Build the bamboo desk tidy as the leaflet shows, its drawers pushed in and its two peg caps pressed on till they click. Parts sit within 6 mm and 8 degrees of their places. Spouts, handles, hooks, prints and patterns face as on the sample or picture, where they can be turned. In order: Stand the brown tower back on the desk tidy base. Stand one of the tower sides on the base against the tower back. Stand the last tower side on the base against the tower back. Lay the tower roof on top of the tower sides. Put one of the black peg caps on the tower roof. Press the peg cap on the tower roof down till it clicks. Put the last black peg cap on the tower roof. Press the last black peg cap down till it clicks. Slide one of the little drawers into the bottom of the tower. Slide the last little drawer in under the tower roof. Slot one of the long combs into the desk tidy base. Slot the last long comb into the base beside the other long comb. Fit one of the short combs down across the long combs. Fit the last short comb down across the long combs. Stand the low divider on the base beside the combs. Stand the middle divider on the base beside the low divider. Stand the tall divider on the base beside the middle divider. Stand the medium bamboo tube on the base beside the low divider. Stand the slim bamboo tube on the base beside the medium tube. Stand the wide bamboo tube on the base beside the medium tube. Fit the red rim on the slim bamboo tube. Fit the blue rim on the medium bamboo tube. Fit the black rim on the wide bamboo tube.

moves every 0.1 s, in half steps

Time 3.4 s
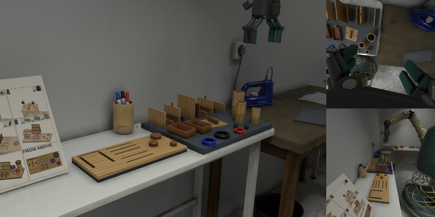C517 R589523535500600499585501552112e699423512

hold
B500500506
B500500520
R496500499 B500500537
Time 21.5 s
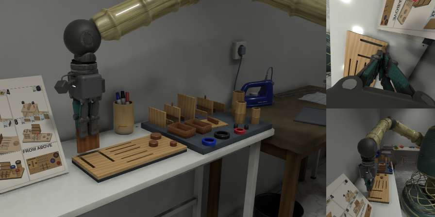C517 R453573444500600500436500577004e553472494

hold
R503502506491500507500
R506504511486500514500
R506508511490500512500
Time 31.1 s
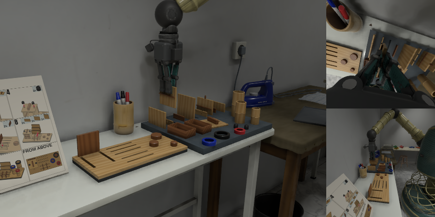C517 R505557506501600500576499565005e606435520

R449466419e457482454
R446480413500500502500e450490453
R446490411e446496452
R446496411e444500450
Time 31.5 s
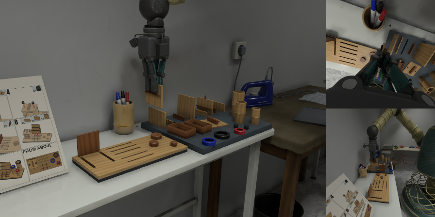C517 R493552487501600500576499565005e595433509

R446500411e442504450
R446500411e444506448
R448500411e445506448
R448498411e445508446
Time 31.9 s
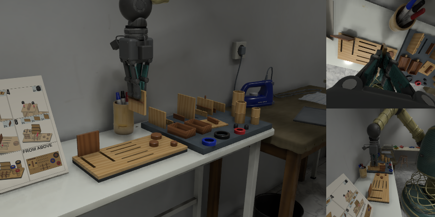C517 R482552468501600500576499565005e583434498

R446498411e447510443
R446500411e449514443
R448504413500502502500e449518443
R451510418e451520445
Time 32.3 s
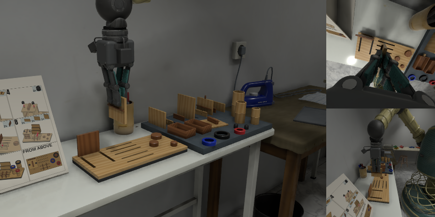C517 R470553449501600500577499564005e571437485

R459530433e453526455
R471550454e459532470
R484568476e465536485
R495574493
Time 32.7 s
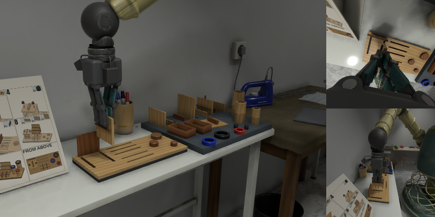C517 R465565440501600500577499564005e561444477

R500558498
R500534500
R502514500
R502504500
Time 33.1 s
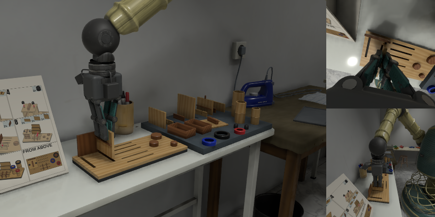C517 R465572440500600500577500564005e558448477

hold
R500498500
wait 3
R503502506505500507500
R506506511510498513500
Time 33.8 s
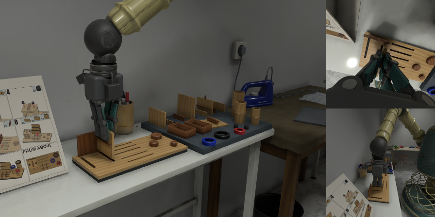C517 R465572441497600503577501564005e559446476

R505508507507498509500
R503510504
R501508504
R502504502
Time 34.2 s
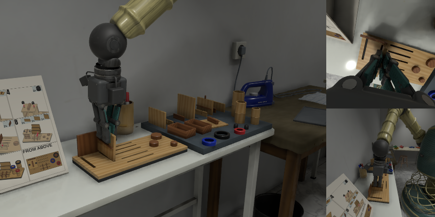C517 R466574442495600505576501565005e559444473

R502502502
R504504501
R504504499
R503504495500500498500
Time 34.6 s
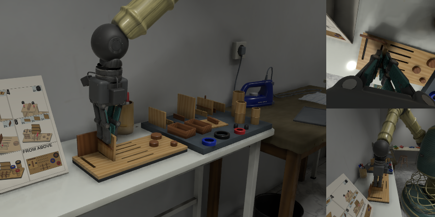C517 R466574442493600505576502564005e559444474

R502506498497500494500e495518517
R498508502493500491500
R497510505491500491500
R497510505493500495500
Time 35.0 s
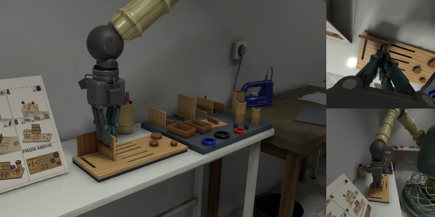C517 R465576442498600500577501564005e558449478

R498508502497500496500
hold
R500504500
hold
hold
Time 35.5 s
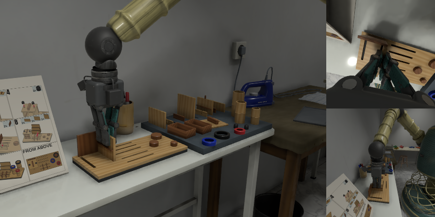C517 R465576442500600499577501564005e558450479

R500510500
R500514500
R500516500
hold
hold
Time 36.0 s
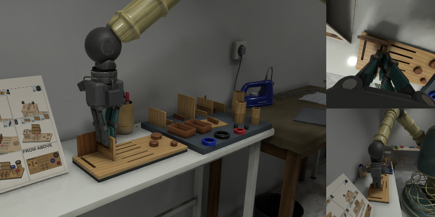C517 R465576442500600499577501564005e557451480

hold
R500510500
R500504500
R500502500
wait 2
R500502500500500502510
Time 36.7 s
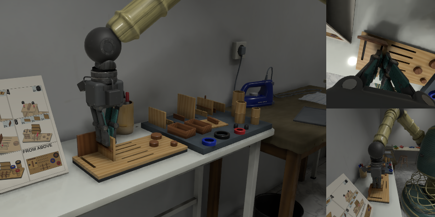C517 R465576442500600499577501564005e557451479

R500502500500500502509
hold
hold
hold
hold
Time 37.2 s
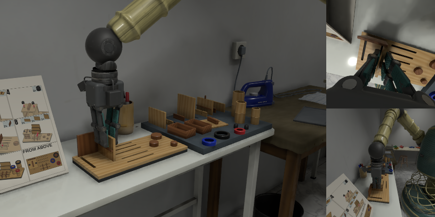C517 R465577442499600499577501564015e558450479

R502488500500500500505
R502472500
R500450502
R500438502e521474507
